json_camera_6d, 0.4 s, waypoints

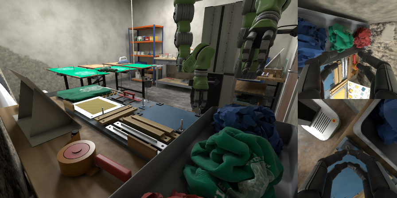R 242 35 726, -1 95 30, 1 30 -95, 2, tips 18 -7 147, 18 11 147, -18 5 146, -18 -6 145. L 307 -100 428, -41 89 -21, -50 -41 -76, 49, tips 18 33 146, 18 -32 146, -18 -32 146, -18 33 146. Base. Camera 356, -1 -94 -33
{"right": {"position": [0.242, 0.035, 0.726], "rotation": [1.000, 0.008, 0.009, 0.006, 0.304, -0.953], "gripper": 0.002, "thumb": [0.018, -0.007, 0.147], "index": [0.018, 0.011, 0.147], "middle": [-0.018, 0.005, 0.146], "ring": [-0.018, -0.006, 0.145]}, "left": {"position": [0.307, -0.100, 0.428], "rotation": [0.758, 0.210, -0.617, -0.505, -0.411, -0.759], "gripper": 0.049, "thumb": [0.018, 0.033, 0.146], "index": [0.018, -0.032, 0.146], "middle": [-0.018, -0.032, 0.146], "ring": [-0.018, 0.033, 0.146]}, "base": [0.000, 0.000, 0.000]}

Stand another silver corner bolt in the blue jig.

{"right": {"position": [0.241, 0.035, 0.726], "rotation": [1.000, 0.008, 0.009, 0.006, 0.303, -0.953], "gripper": 0.008, "thumb": [0.018, -0.010, 0.147], "index": [0.018, 0.014, 0.147], "middle": [-0.018, 0.008, 0.146], "ring": [-0.018, -0.009, 0.145]}, "left": {"position": [0.307, -0.100, 0.428], "rotation": [0.758, 0.208, -0.618, -0.505, -0.411, -0.759], "gripper": 0.049, "thumb": [0.018, 0.033, 0.147], "index": [0.018, -0.033, 0.146], "middle": [-0.018, -0.033, 0.146], "ring": [-0.018, 0.033, 0.146]}, "base": [0.000, 0.000, 0.000]}
